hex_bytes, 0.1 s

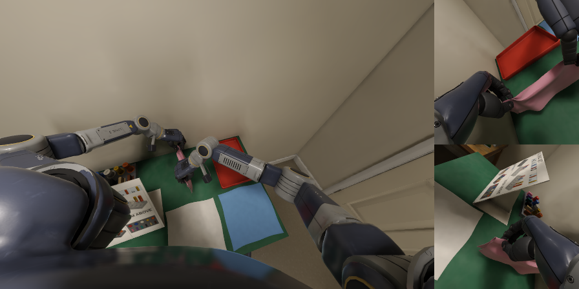R -137 648 240, 1 100 0, -97 0 -25, 0, tips 17 51 120, 22 62 126, 4 58 125, -13 53 122, -28 55 109. L -202 648 413, 0 100 0, -94 0 -33, 1, tips 16 -41 124, 22 -56 126, 4 -56 126, -12 -49 121, -28 -51 109. Base. Head 12 56. Camera 795, 0 83 56, 100 0 0

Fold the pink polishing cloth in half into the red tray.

8007BD7D6800800800FFF8008008008008008008008008008008008008008008008047BE7CD7F07E1800FFF800800800800800800800800800800800800800800800800800800800800
